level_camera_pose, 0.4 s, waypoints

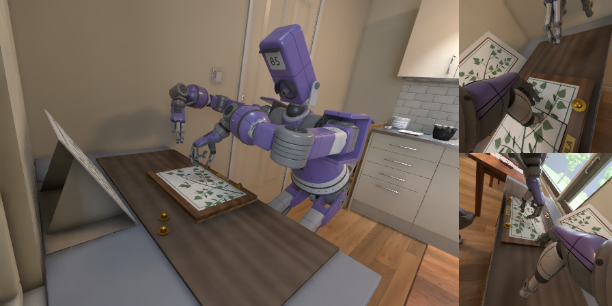R -201 253 975, 0 100 0, 20 0 -98, 96, tips 15 -11 123, 24 105 124, 6 105 125, -10 40 66. L -71 298 792, 1 100 0, 100 -1 7, 23, tips 15 -28 124, 23 -66 125, 6 -66 125, -10 -40 66. Base. Camera 383, 3 30 95, 99 -11 0
R450563494500600500520500402096t500500500i500500500m500500500r500500500 L482574448501600500600499507023t500500500i500500500m500500500r500500500 B500500500

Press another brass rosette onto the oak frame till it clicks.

R450563494501600500520500402096 L475574407501600500596499527023
